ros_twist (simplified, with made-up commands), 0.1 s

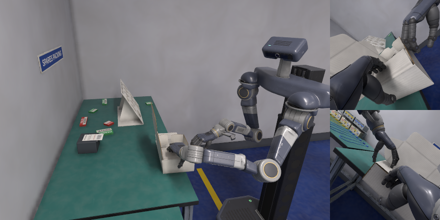R 467 1 877, 48 13 -87, 83 23 50, 30, tips 15 24 124, 21 69 125, 4 69 125, -13 69 122, -27 71 109. L 604 64 903, 16 -40 -90, -4 91 -41, 76, tips 15 -1 124, 21 -92 126, 4 -93 125, -12 -93 121, -28 -94 107. Base. Camera 863 977 1552, -19 -91 -38, -98 20 1

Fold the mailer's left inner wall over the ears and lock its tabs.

right_twist: {linear: {x: -0.009, y: 0.001, z: -0.001}, angular: {x: 0.00, y: 0.00, z: 0.00}}
right_gripper: {position: 0.030}
right_thumb: {thumb_x: 0.000, thumb_y: 0.000, thumb_z: 0.000}
right_index: {index_x: 0.000, index_y: 0.000, index_z: 0.000}
right_middle: {middle_x: 0.000, middle_y: 0.000, middle_z: 0.000}
right_ring: {ring_x: 0.000, ring_y: 0.000, ring_z: 0.000}
right_little: {little_x: 0.000, little_y: 0.000, little_z: 0.000}
left_twist: {linear: {x: 0.000, y: 0.000, z: 0.000}, angular: {x: 0.00, y: 0.00, z: 0.00}}
left_gripper: {position: 0.075}
left_thumb: {thumb_x: 0.000, thumb_y: 0.000, thumb_z: 0.000}
left_index: {index_x: 0.000, index_y: 0.000, index_z: 0.000}
left_middle: {middle_x: 0.000, middle_y: 0.000, middle_z: 0.000}
left_ring: {ring_x: 0.000, ring_y: 0.000, ring_z: 0.000}
left_little: {little_x: 0.000, little_y: 0.000, little_z: 0.000}
cmd_vel: {linear: {x: 0.000, y: 0.000}, angular: {z: 0.00}}
